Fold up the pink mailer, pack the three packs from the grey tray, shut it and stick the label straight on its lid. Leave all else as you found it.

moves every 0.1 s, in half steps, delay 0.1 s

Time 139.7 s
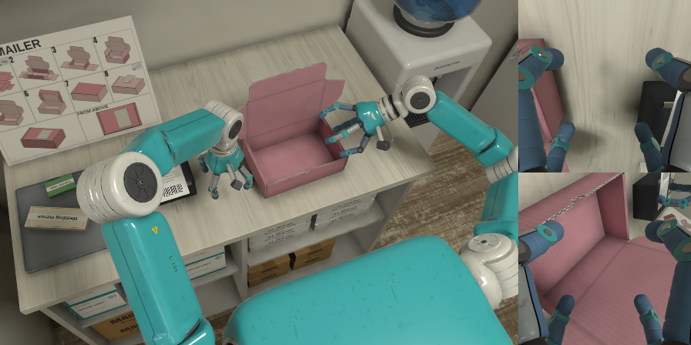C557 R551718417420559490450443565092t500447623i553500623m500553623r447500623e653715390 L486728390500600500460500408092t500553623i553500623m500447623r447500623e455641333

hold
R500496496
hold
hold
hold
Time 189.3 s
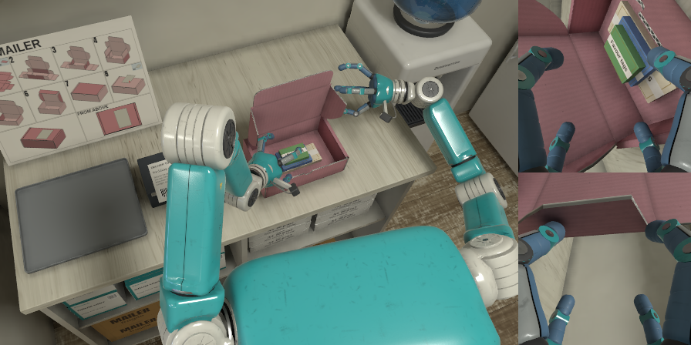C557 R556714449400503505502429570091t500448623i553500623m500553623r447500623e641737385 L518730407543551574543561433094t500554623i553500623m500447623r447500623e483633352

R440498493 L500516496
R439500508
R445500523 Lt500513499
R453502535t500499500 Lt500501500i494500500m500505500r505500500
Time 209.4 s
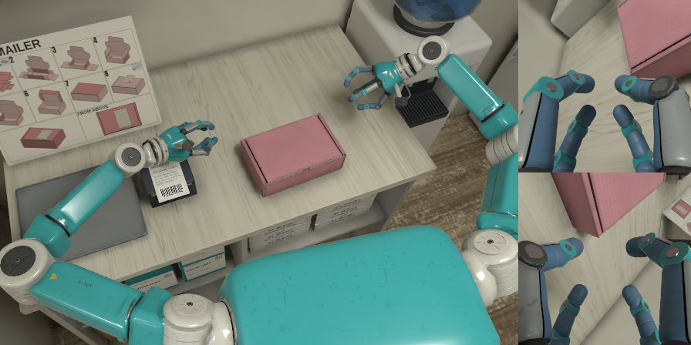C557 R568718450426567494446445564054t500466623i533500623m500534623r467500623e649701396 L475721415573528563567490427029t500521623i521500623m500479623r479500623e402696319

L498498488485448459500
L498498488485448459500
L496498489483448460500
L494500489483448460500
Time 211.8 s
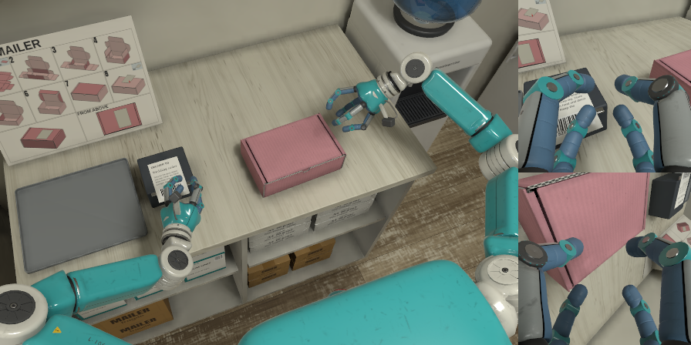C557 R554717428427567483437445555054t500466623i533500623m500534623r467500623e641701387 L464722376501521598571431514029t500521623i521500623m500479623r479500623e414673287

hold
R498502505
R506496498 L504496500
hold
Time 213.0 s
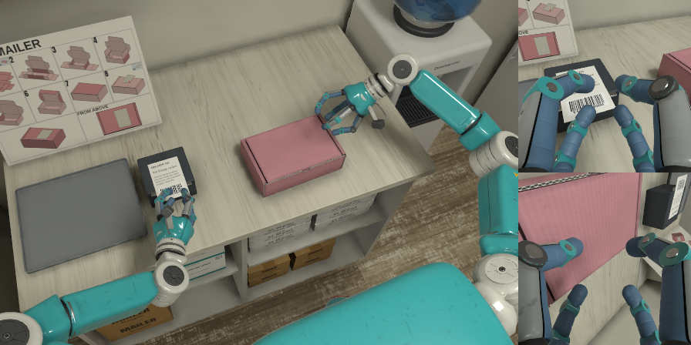C557 R549718428428567480435445552054t500466623i533500623m500534623r467500623e638701389 L461722372498521598571431516029t500521623i521500623m500479623r479500623e415673281

L513490501504508509500
L520488503506514515500e497504499
L528484500508518522500e497508499
L534482500511522530500e498508501
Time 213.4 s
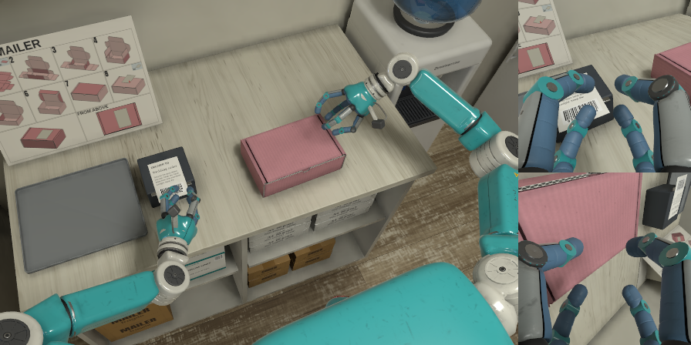C557 R549718428428567481435445552054t500466623i533500623m500534623r467500623e638701390 L465720373505517598579439507029t500521623i521500623m500479623r479500623e414673281

L542478499513526534500e498508501
L546476498517530540500e497508499
L551474494521532545500e498508501
L557474492525534550500e499510503
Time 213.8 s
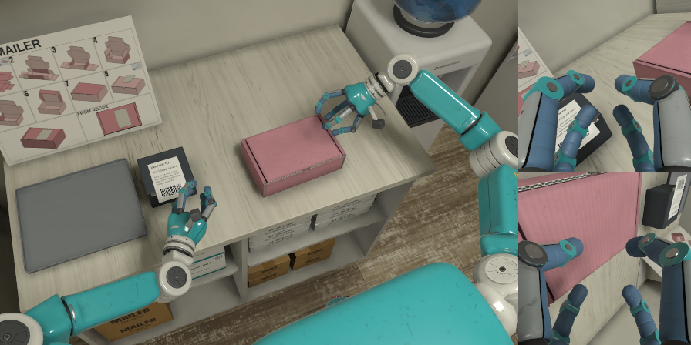C557 R549718428428567481435445552054t500466623i533500623m500534623r467500623e638701390 L476715373522509597592466482029t500521623i521500623m500479623r479500623e414675282

L562474488530536557500e499512503
L561476481537536563500e499510503
L564478476542536567500e496512501
L564480472548536572500e496516500
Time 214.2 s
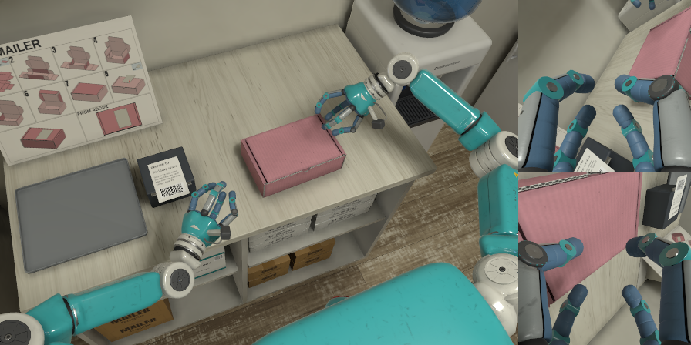C557 R549717428428567481435445552054t500466623i533500623m500534623r467500623e638701390 L490710369546501589587518454029t500521623i521500623m500479623r479500623e414677282

L561484469554536576500e498516501
L557492464559536578500e497516499
L554498461564534580500e497518499
L547504461571532582500e497520499
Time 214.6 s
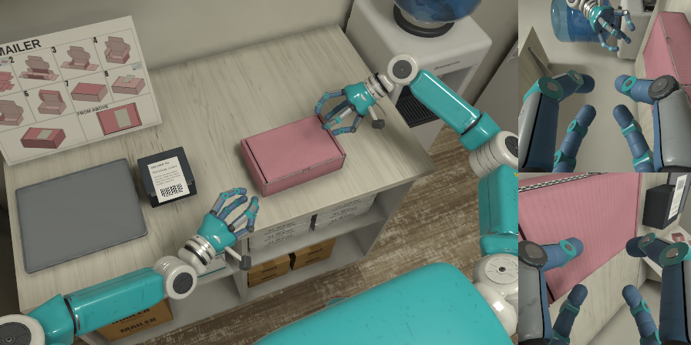C557 R549718428428567480435445552054t500466623i533500623m500534623r467500623e638701390 L503709362569500572544580458029t500521623i521500623m500479623r479500623e413680282

L542510463578532584500e498518501
L535516468581532585500e499514503
L526522471585530584500e498514501
Re500502500 L517526477587528583500e497518499
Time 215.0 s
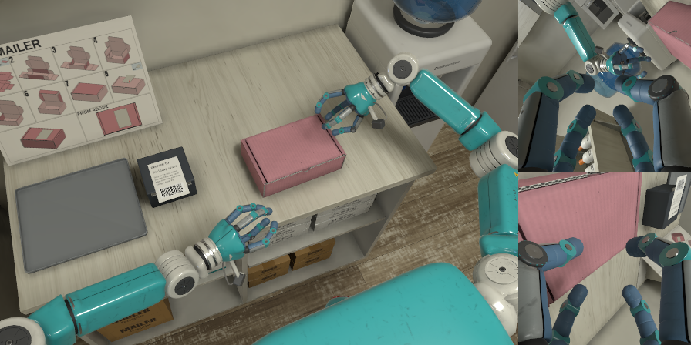C557 R549717428428567481435445552054t500466623i533500623m500534623r467500623e638701389 L511713354582510556479597513029t500521623i521500623m500479623r479500623e413684282

Re498504501 L510530486589526584500e497520499
L502530493591526583500
L493528503591526583500
Re500502500 L485526510589524582500e499514498
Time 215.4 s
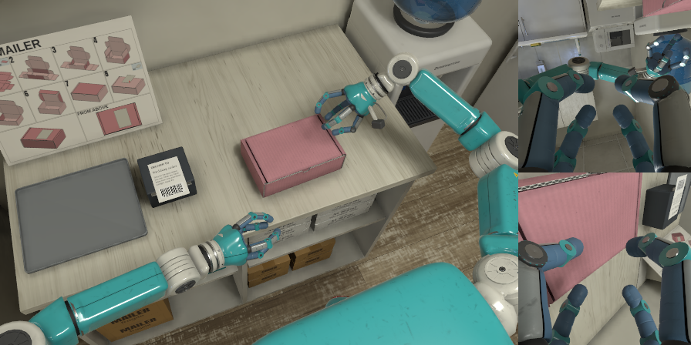C557 R549718428428567481435445552054t500466623i533500623m500534623r467500623e638701390 L511720353581527551442539572029t500521623i521500623m500479623r479500623e413687282

L479522519586520581500
L472518523584518582500
L466510530581518580500e499514496
L463502533576516578500e498516494
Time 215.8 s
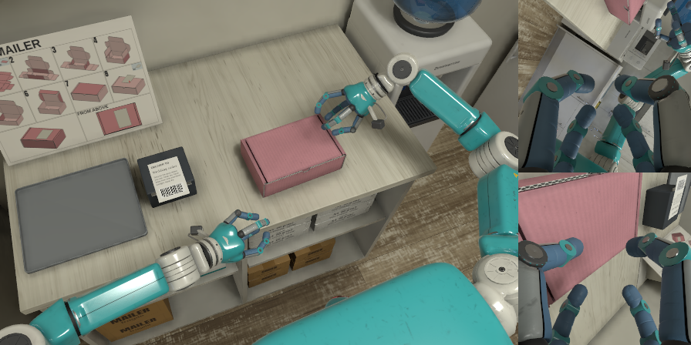C557 R549717428428567480435445552054t500466623i533500623m500534623r467500623e638701390 L505725359569539561457454578029t500521623i521500623m500479623r479500623e412691281

L460498534571512576500e498516494
L458490535566508573500e498516494
L458484535561504571500e499514496
L459480533555502567500e499514496
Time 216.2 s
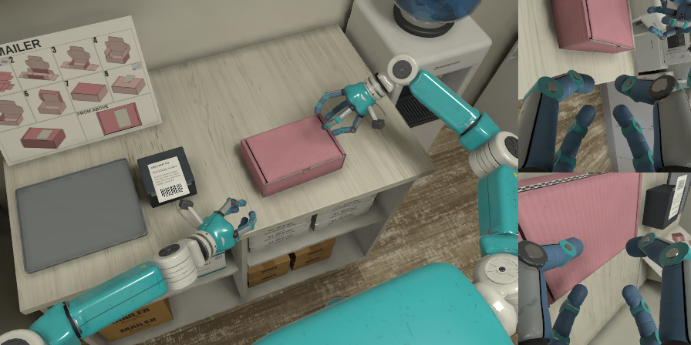C557 R549718428428567480435445552054t500466623i533500623m500534623r467500623e638701390 L495724367552539576502410544029t500521623i521500623m500479623r479500623e412694280

L460474530549500563500e499512496
L463472527543498559500e499514498
L465472522537498554500e499512496
L467472519533496548500e498512494
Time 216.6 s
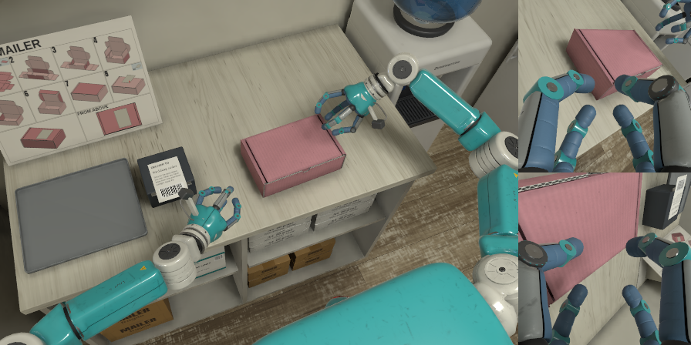C557 R549718428428567480435445552054t500466623i533500623m500534623r467500623e638702390 L486718373536532588544411514029t500521623i521500623m500479623r479500623e412696280

L470474516528494541500e499510496
L474476512524494536500e499508498
L479478508519496529500e501508497
L485482506515496522500
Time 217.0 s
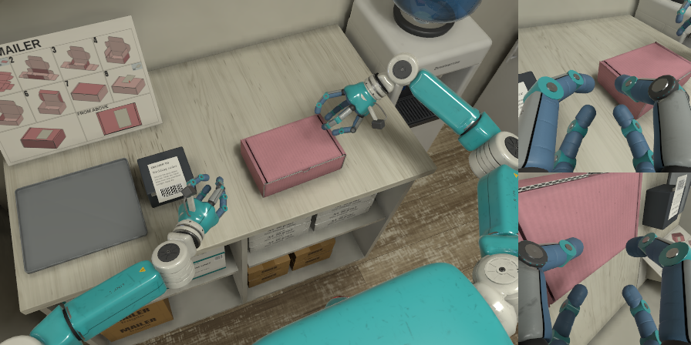C557 R549718428428567480435445552054t500466623i533500623m500534623r467500623e638701390 L480713377526523594567426500029t500521623i521500623m500479623r479500623e412697279

L490488502510496515500
L496492501
hold
L499498498500500500500
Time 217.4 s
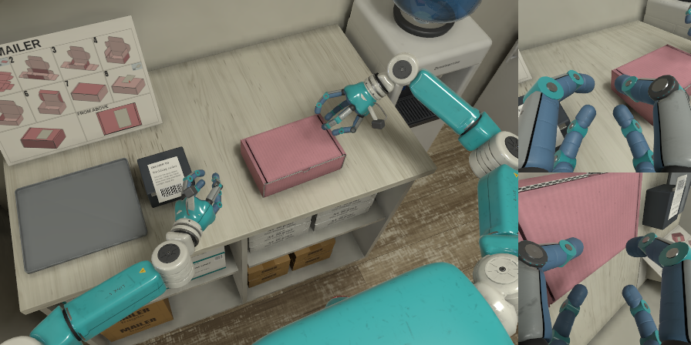C557 R549718428428567480435445552054t500466623i533500623m500534623r467500623e638701389 L479712378522521595572431498029t500521623i521500623m500479623r479500623e412697279

hold
hold
L467522487500486500500
L433548476503472501500
L421558472504468500500
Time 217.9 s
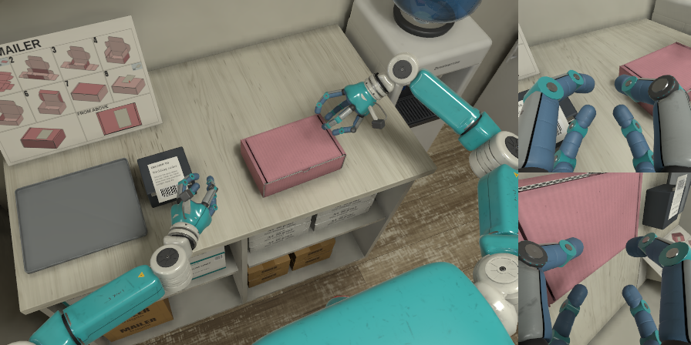C557 R549718428428567480435445552054t500466623i533500623m500534623r467500623e638701389 L471718375513520597572431505029t500521623i521500623m500479623r479500623e411701274

L427558476504468499500
L450564491506478498500
L474566505506492500500
L492542507504498500500
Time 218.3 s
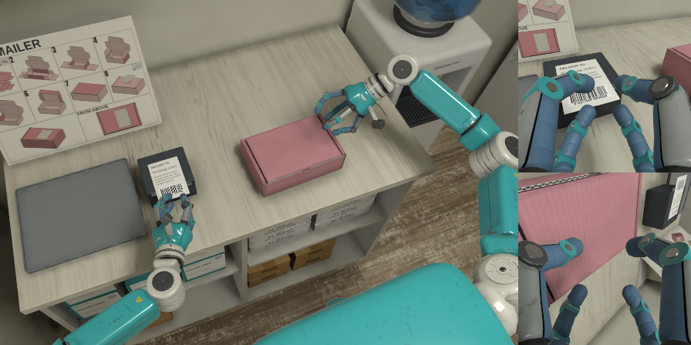C557 R549718428428567480435445552054t500466623i533500623m500534623r467500623e638701390 L459732373498517599570430514029t500521623i521500623m500479623r479500623e412712268

L501512502
hold
L501498497
L500500500
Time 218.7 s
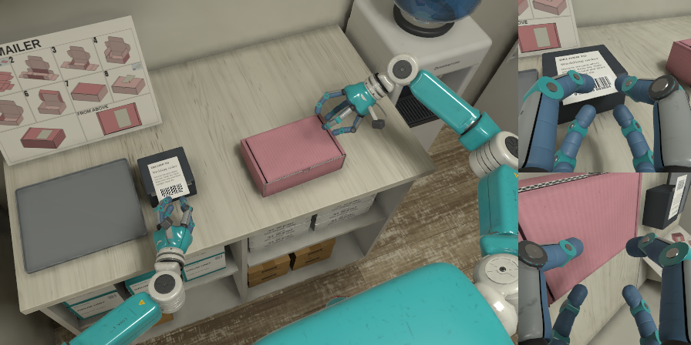C557 R549718428428567481435445552054t500466623i533500623m500534623r467500623e638701389 L459734373497516599570430513029t500521623i521500623m500479623r479500623e413714268

L500510506
L498522511503500501500
L497528514
L497526516502500499500
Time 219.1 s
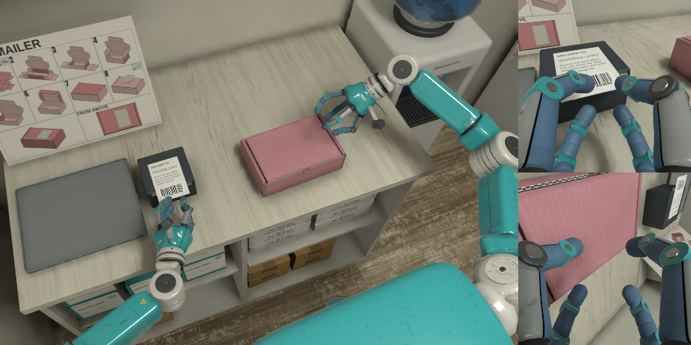C557 R549718428428567481435445552054t500466623i533500623m500534623r467500623e638701389 L459738376497515599570430513029t500521623i521500623m500479623r479500623e414718269

L495514521502500499500
L491502527
L489496528
L490496525
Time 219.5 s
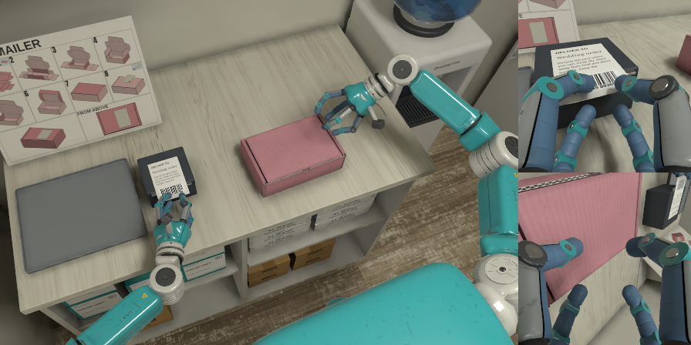C557 R549718428428567481435445552054t500466623i533500623m500534623r467500623e638701389 L457740381497514599570430512029t500521623i521500623m500479623r479500623e415720272

L493496515
hold
hold
hold
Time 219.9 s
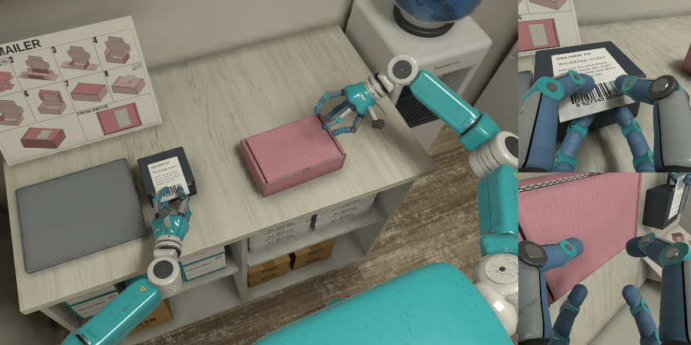C557 R549718428428567481435445552054t500466623i533500623m500534623r467500623e638701389 L456740384497514599570430512029t500521623i521500623m500479623r479500623e415720273

R492500507 Lt500495500i494500500m500505500r505500500
R483502517500502500500 L500498500
R479502523 Lt500494500i494500500m500506500r506500500
R482502520500502500500 Lt500494500i494500500m500506500r506500500
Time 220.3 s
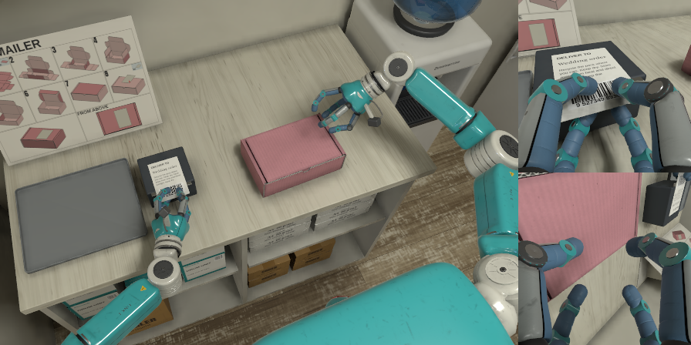C557 R546718431428567481435445553054t500466623i533500623m500534623r467500623e633701391 L456740384497514599570430512020t500517623i516500624m500483623r484500623e415720273

R489500511 Lt500495500i494500500m500506500r506500500
Lt500494500i494500500m500506500r506500500
Lt500494499i493500499m500506499r506500499
Lt500494499i493500499m500506499r506500499
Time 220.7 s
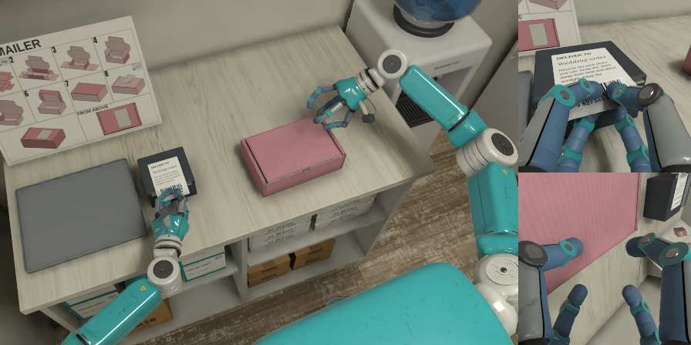C557 R544719433428567481436445553054t500466623i533500623m500534623r467500623e631701391 L456740384497514599570430512007t500510623i510500624m500490624r490500624e415720273

Lt500499500m500506500r506500500
L499496498i499500499m500505500
L500486496t500495498i492500496m500506497r506500497
L502472495t500487492i480500487m500517487r518500487
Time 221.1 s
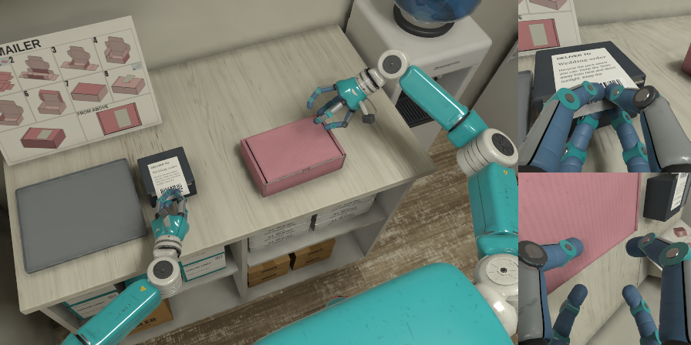C557 R544719433428567481436445554054t500466623i533500623m500534623r467500623e631701391 L456739384497514599570430512004t500509624i509500624m500492625r493500625e415720273

L505460490t500482488i474500482m500524481r524500481
L506452487t500481487i474500480m500526479r526500479
L509448490t500485490i477500484m500522484r522500484
L515448494
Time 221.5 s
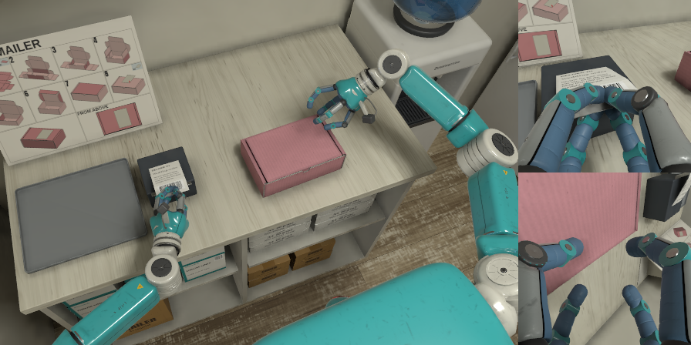C557 R544719433428567481436445554054t500466623i533500623m500534623r467500623e631701391 L457730382497514599570430512000t500506622i506500623m500494622r494500623e413713273

L526444501e500480522
L541442506
L565460520500498500500
L585482532
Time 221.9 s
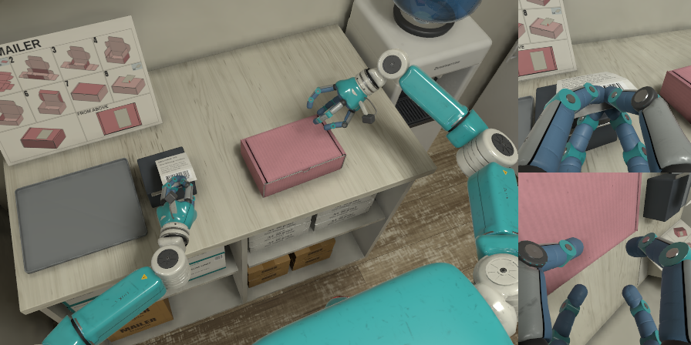C557 R544719433428567481436445554054t500466623i533500623m500534623r467500623e631701391 L466720384496514599570430513000t500506622i506500623m500494622r494500623e415710282

L595496537500496500500
L598498538500494500500
L600500537
L598500538502496499500
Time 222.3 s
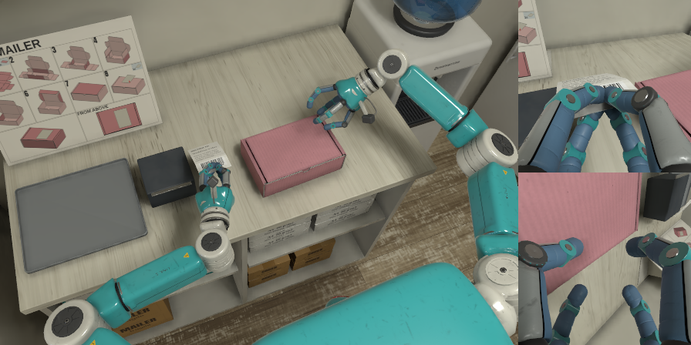C557 R544719433428567481436445554054t500466623i533500623m500534623r467500623e631701391 L487720393494514599570430515000t500506622i506500623m500494622r494500623e428717304

L595502537i478500485
L592504536500498500500
L590506535
L587508533e582516548
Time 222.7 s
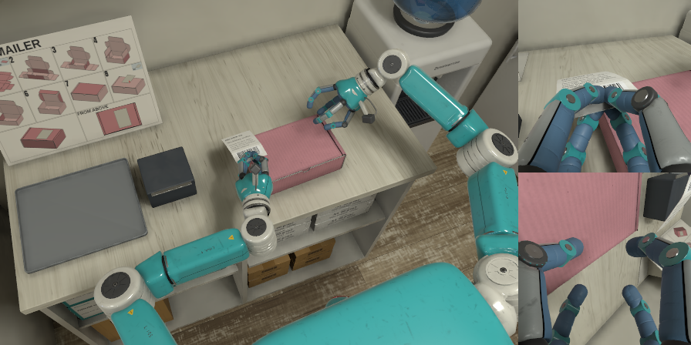C557 R544719433428567481436445554054t500466623i533500623m500534623r467500623e631701391 L507721402492514599570430516000t500506622i506500623m500494622r494500623e446720320

L587508533
L585508534
L586508536500500500500
L582510531
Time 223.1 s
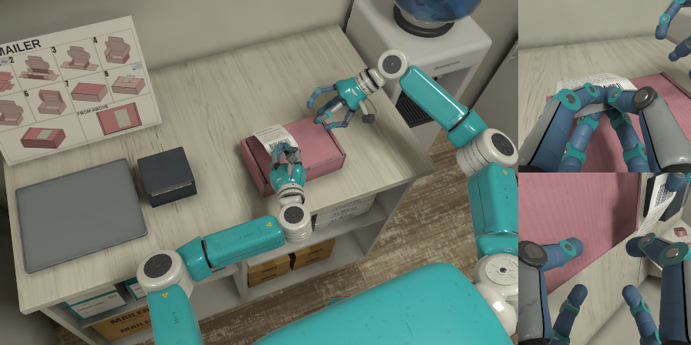C557 R544719433428567481436445554054t500466623i533500623m500534623r467500623e631701391 L526724410491514599570430516000t500506622i506500623m500494622r494500623e465722328

L551504517t500484490i477500484m499524482r523500482
L517498504t500485491i479500486m499523484r522500484
hold
Lm499523483
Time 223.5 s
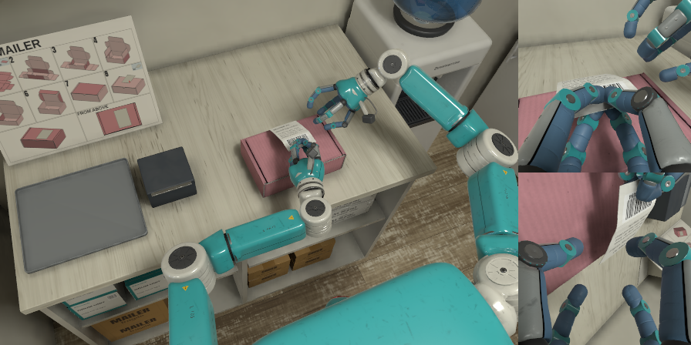C557 R544719433428567481436445554054t500466623i533500623m500534623r467500623e631701391 L533725412491514599570430516000t500506623i506500623m500494623r494500623e471721330

R499498496 L501500497499500498500m499523483
R481504490 L505512496495500498500m499523483
R463510482 L507524495490500495500
R456512478 L506530493482500492500
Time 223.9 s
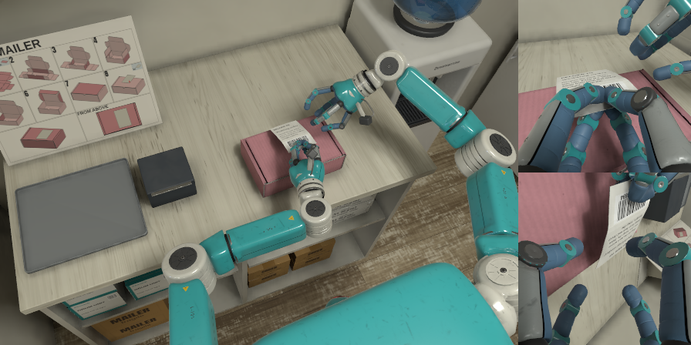C557 R540720431428567481436445554054t500466623i533500623m500534623r467500623e629702392 L533728412492518598568429519000t500506623i506500623m500494623r494500623e472722330

R458510479 L505528492477500489500
R474506486 L505526490472500487500
R492500495 L505524492470500488500
L504514494480500493500
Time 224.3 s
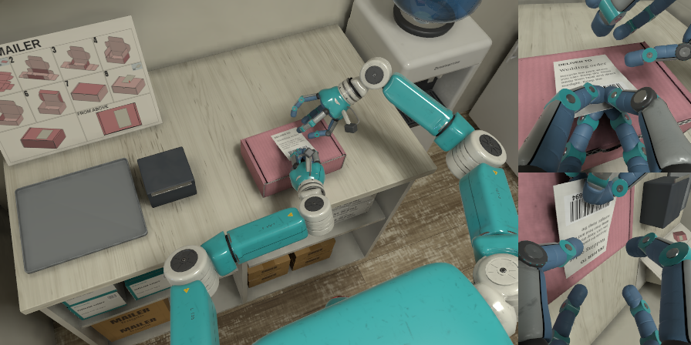C557 R534722428428567481436445554054t500466623i533500623m500534623r467500623e626704392 L534735410494538592562429533000t500506623i506500623m500494623r494500623e473723330

hold
hold
hold
hold
R482502492
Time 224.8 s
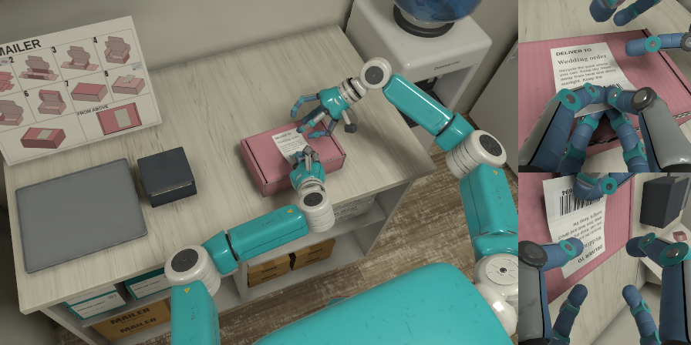C557 R534722428428567481436445554054t500466623i533500623m500534623r467500623e626704392 L535736410495541591561429535000t500506623i506500623m500494623r494500623e473723330

R463508486e481500501
R455510483 Lm499523482
R459510483
R474514488
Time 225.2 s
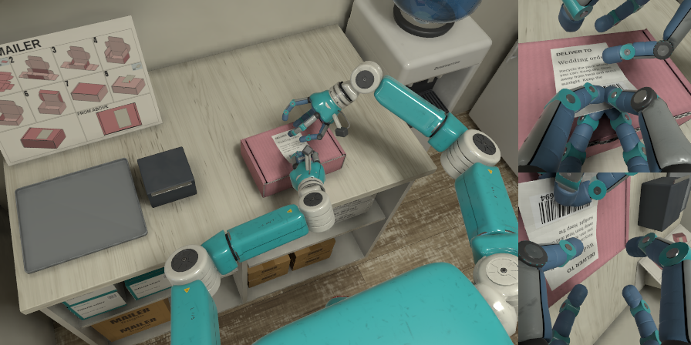C557 R526724426428567481436445554054t500466623i533500623m500534623r467500623e621704392 L535736410495541591561429535000t500506623i506500623m500494622r494500623e473723330

R492516495
R502520499
R502518499
R501518497
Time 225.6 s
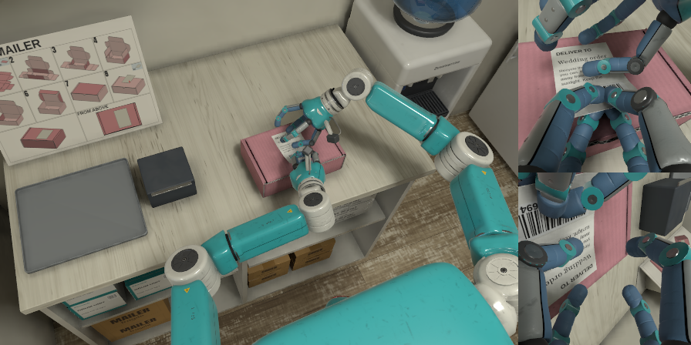C557 R524729425428567481436445554054t500466623i533500623m500534623r467500623e620707392 L535736410495541591561429535000t500506623i506500623m500494622r494500623e473723330

R501518497 Lm499523482
R501514497 Lt499484489i478500485m499525481r523500482
Rt500495501 Lt499482487i475500482m499527477r526500479
Rt500493502 Lt499480485i473500479m499530474r528500476
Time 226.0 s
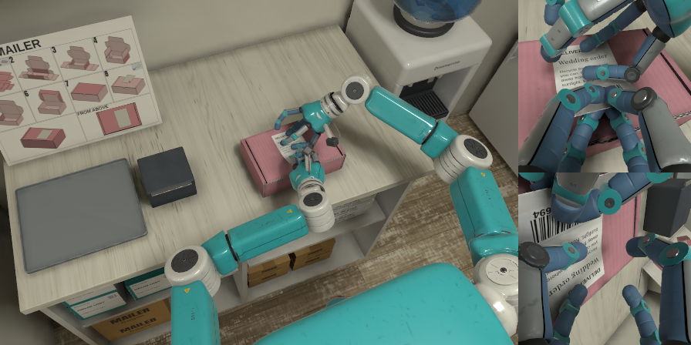C557 R524731425428566481436445554049t500471622i533500623m500534623r467500623e620708392 L534736410494541591561429535000t500506623i506500623m500494623r494500622e473723330

Rt500492502 Lt499479484i472500477m499531472r529500474
Rt500491502 Lt500484489i478500484m499525481r523500482
R499506498t500490502 L501494497500500500500t500494497i492500496m500509495r509500495
R501508497t500489503 L501492497t500501500i501500500m500499500r499500500
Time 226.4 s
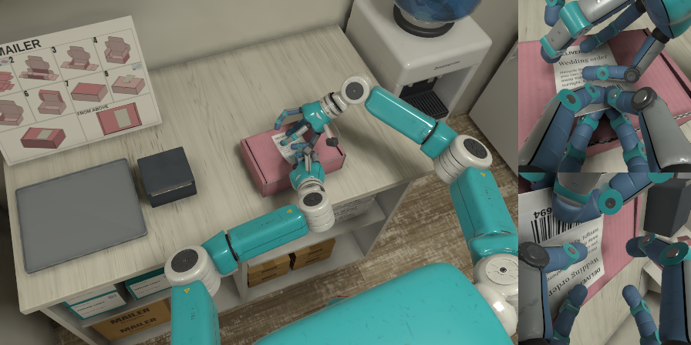C557 R524731425428566481436445554050t500471622i533500623m500534623r467500623e620708392 L534736410494541591561429535000t500506622i506500623m500494623r494500622e473723330

R501510497t500489503 L501490497t500502500i502500500m500498500r498500500
R501508497t500488503 Lt500503499i503500499m500497499r497500499
Rt500488502 L503490497t500503499i504500499m500498499r496500499
Lt500512500i513500500m500491498r486500500
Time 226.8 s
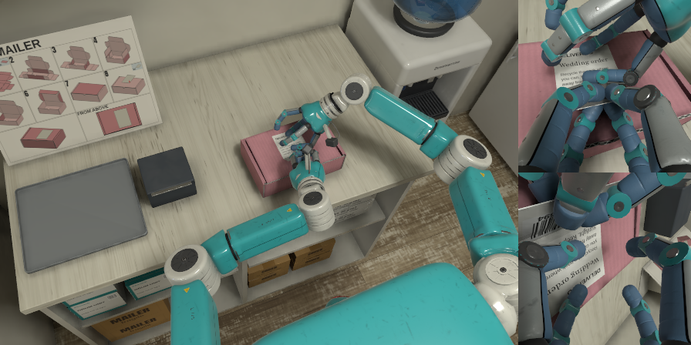C557 R524732425427566481436445554053t500468623i533500623m500534623r467500623e620708392 L535735410495541591561429536010t500510623i509500623m500487624r491500623e473723330

Rt500489502 L499492496t500518499i517500500m500485497r480500500
L498492494t500516500m500485497r485500501
Rr499500500 L498492494t500507500m500487497
L499494496i504500501m500494500
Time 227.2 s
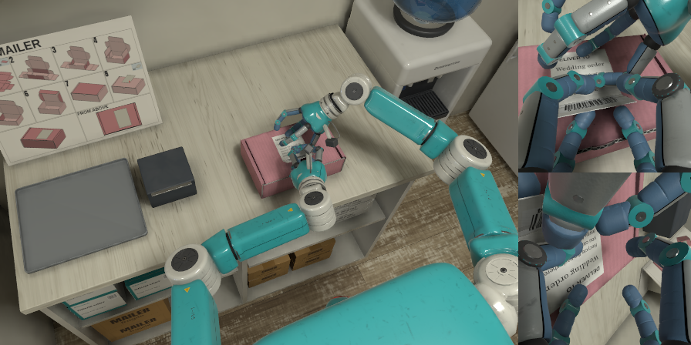C557 R524731425427566481436445554055t500466623i533500623m500534623r467500623e620708392 L535734410495541591561429535041t500527622i524500622m500473622r475500623e473722330

Rt500491501 L501496497m500499501
L501494497m500501502
L501494497
L501494497m500503501
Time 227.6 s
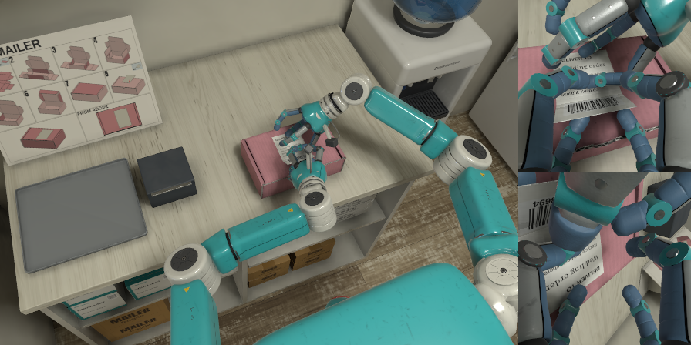C557 R524731425427566481436445554055t500466623i533500623m500534623r466500623e620708392 L535733409495541591561429535043t500527623i526500623m500470622r474500623e473722330

L501494497
Rt500492501 L503492497
L506494487e503508497
L511494477
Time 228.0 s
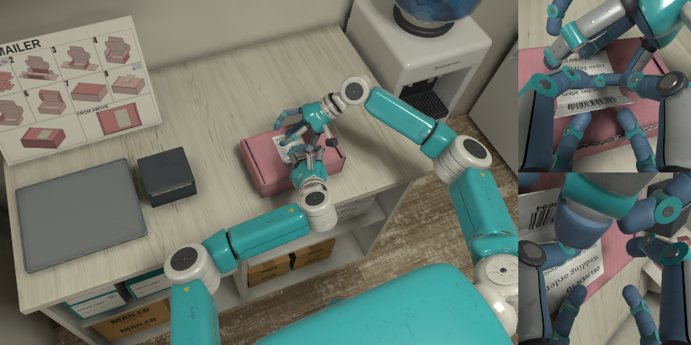C557 R524731425427566481436445554055t500466623i533500623m500534623r466500623e620708392 L535732408494541591561429535041t500527623i526500623m500473623r474500623e473722330

L513494472
L510492471
L493480464
L474466460
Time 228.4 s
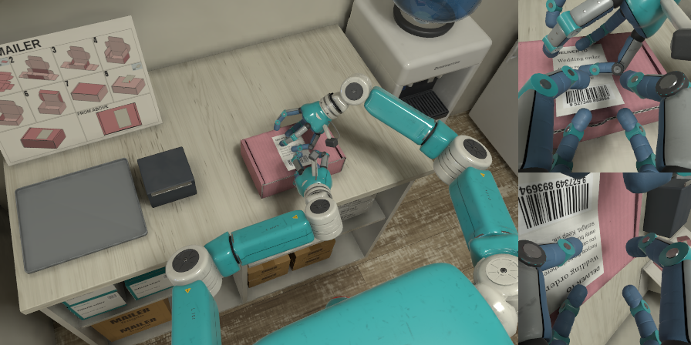C557 R524731425427566481436445554055t500466623i533500623m500534623r466500623e620708392 L537730402495541591561429535041t500527623i526500623m500473623r474500623e472723330

L459458460
L446458465
Rt500493502 L426458474e435496482
L408458481
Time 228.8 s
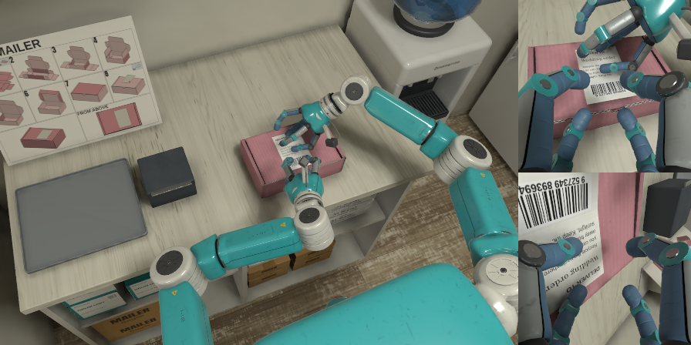C557 R524731425427566481436445554055t500466623i533500623m500534623r466500623e620708392 L527722394495541591561429535041t500527623i526500623m500473623r474500623e461721327

L399458487e409472468
L406462488e410456465
Rt500493501 L443476491e444470476
L482490496e482490492
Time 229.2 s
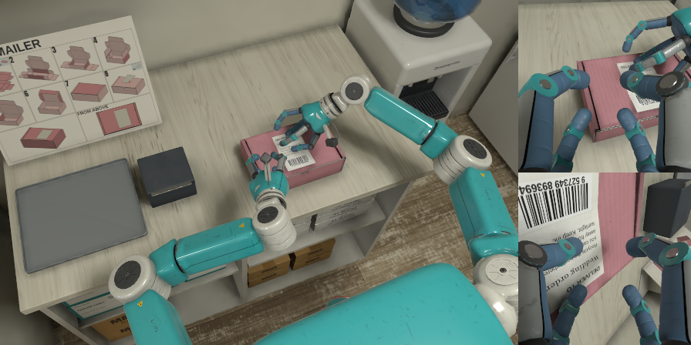C557 R524731425428566481436445554055t500466623i533500623m500534623r466500623e620708392 L507714390494541591561429535041t500527623i526500623m500473623r474500623e444715320

hold
Rt500493501
hold
Rt500494501
L503498501
hold
